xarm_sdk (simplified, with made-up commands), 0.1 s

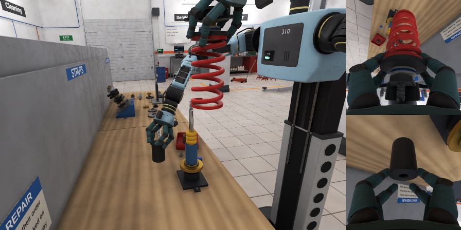R 614 -41 907, 48 38 -79, -63 78 0, 50, tips 19 -32 131, 19 34 131, -19 21 130, -19 -20 129. L 500 218 1291, 25 -47 -85, 88 48 -1, 66, tips 20 38 130, 19 -44 131, -19 -43 131, -19 43 131. Base. Camera 696 687 1264, -20 -93 -31, -97 22 -3
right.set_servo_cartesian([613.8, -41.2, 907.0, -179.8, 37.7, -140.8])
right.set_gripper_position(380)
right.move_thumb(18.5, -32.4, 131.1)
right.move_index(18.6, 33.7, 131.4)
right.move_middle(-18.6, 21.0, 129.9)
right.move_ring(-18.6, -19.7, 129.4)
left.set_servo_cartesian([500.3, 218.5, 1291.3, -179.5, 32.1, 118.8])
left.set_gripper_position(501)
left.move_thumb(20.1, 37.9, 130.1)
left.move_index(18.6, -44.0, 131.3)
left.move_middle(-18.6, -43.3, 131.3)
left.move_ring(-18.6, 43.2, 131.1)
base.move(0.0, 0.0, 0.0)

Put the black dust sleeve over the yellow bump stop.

right.set_servo_cartesian([601.5, -32.6, 974.4, -180.4, 37.8, -139.1])
right.set_gripper_position(259)
right.move_thumb(18.5, -12.4, 126.1)
right.move_index(18.6, 2.7, 122.4)
right.move_middle(-18.6, 5.0, 123.9)
right.move_ring(-18.6, -3.7, 123.4)
left.set_servo_cartesian([498.1, 219.0, 1296.5, -179.7, 32.1, 118.7])
left.set_gripper_position(388)
left.move_thumb(18.9, 1.4, 118.6)
left.move_index(18.6, 17.1, 104.3)
left.move_middle(-18.6, 16.2, 105.2)
left.move_ring(-18.6, -16.4, 105.2)
